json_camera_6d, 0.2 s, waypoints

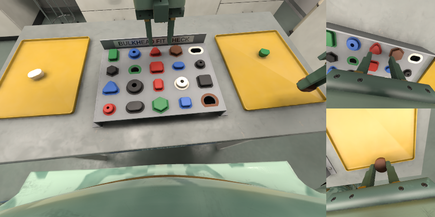R 381 -66 331, 0 39 92, 99 -14 6, 28. L -9 -203 378, 0 41 91, 99 -10 5, 45. Base. Head -2 66. Camera 358, 0 -41 -91
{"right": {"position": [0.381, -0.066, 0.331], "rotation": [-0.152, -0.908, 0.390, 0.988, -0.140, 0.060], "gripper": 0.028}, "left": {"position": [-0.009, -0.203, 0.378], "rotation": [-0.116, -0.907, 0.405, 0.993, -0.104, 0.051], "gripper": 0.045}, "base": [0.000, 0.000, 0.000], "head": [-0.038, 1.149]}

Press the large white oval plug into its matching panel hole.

{"right": {"position": [0.362, -0.072, 0.318], "rotation": [-0.004, -0.918, 0.396, 1.000, -0.005, -0.001], "gripper": 0.019}, "left": {"position": [-0.051, -0.197, 0.375], "rotation": [-0.142, -0.904, 0.404, 0.990, -0.128, 0.062], "gripper": 0.056}, "base": [0.000, 0.000, 0.000], "head": [-0.038, 1.148]}
